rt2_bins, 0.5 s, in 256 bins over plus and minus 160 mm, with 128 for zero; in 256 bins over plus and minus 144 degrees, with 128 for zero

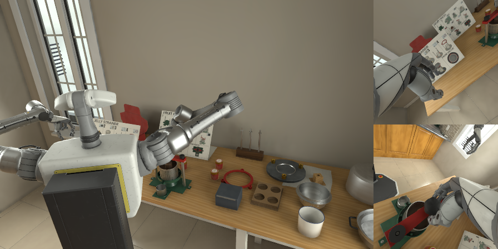R 515 -252 244, 0 0 -100, 4 100 0, 50, tips 13 18 134, 26 85 136, 8 84 136, -11 47 60. L 606 310 343, 0 0 -100, -78 63 0, 42, tips 14 -22 134, 25 -80 135, 7 -80 135, -11 -43 71. Base. Camera -785 -282 995, 90 -7 -43, -10 -99 -6

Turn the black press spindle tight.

0 128 128 128 128 128 135 111 127 125 127 127 131 128 127 131 128 128 125 136 128 128 128 128 128 128 152 128 128 128 128 128 128 128 128 128 128 128 128 128 128 128
